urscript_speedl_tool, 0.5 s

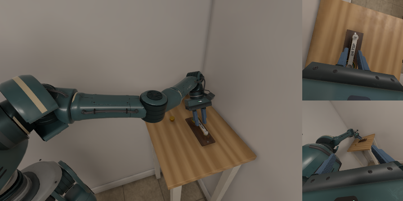R -347 266 -78, 63 12 77, 70 33 -63, 110. L 187 571 498, 12 87 -47, -96 -1 -27, 28. Base. Camera 631, -5 64 76, 100 8 0

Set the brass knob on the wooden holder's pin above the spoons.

speedl(in_tool([0.000, 0.000, 0.000, 0.00, 0.00, 0.00]), a=5) # right
rq_move(0) # right
speedl(in_tool([-0.006, 0.030, -0.064, 0.16, -0.18, -0.30]), a=5) # left
rq_move(148) # left
set_base([0.000, 0.000, 0.000])
